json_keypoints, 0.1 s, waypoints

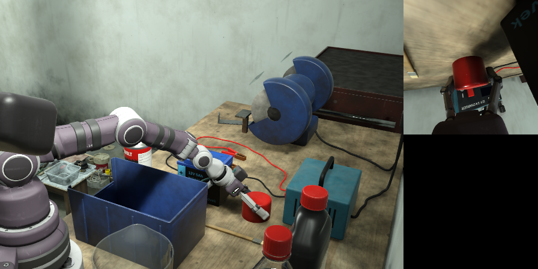R 469 86 27, 71 -6 -71, 8 100 0, 62. Camera 94 -650 569, 28 86 -41, 95 -30 2
{"arm": {"points": [384.7, 92.5, 111.4, 466.2, 44.7, 26.8, 472.8, 126.3, 26.7]}}

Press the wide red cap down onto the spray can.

{"arm": {"points": [385.3, 93.0, 151.6, 466.3, 47.1, 66.6, 472.9, 124.2, 66.5]}}
